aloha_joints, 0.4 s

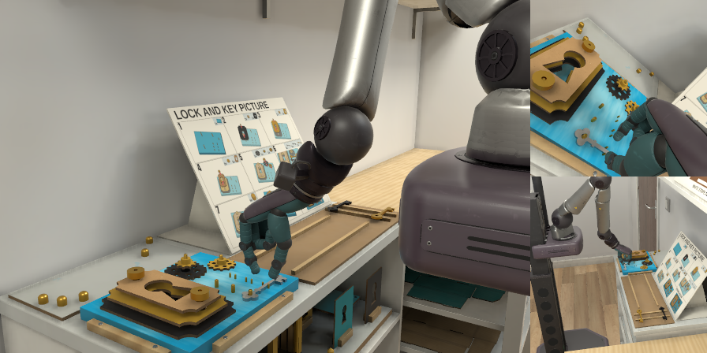R joints 36 50 29 140 12 -43 -35, 393 -13 49, 0 -1 -100, 100 -1 0, 7, tips 16 32 124, 15 65 126, 7 43 67, -10 42 59, -22 40 54. Torso joints 791. Base. Camera 7 582 346, 53 -82 -22, -84 -55 0
[0.634, 0.876, 0.502, 2.438, 0.211, -0.745, -0.618, 0.07, 0.016, 0.032, 0.124, 0.015, 0.065, 0.126, 0.007, 0.043, 0.067, -0.010, 0.042, 0.059, -0.022, 0.040, 0.054, 0.791, 0.000, 0.000, 0.000]

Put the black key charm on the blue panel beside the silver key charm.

[0.978, 0.861, 0.491, 2.270, -0.100, -0.442, -0.636, 0.08, 0.015, 0.031, 0.125, 0.015, 0.063, 0.126, 0.006, 0.044, 0.071, -0.010, 0.040, 0.066, -0.022, 0.040, 0.058, 0.790, 0.000, 0.000, 0.000]
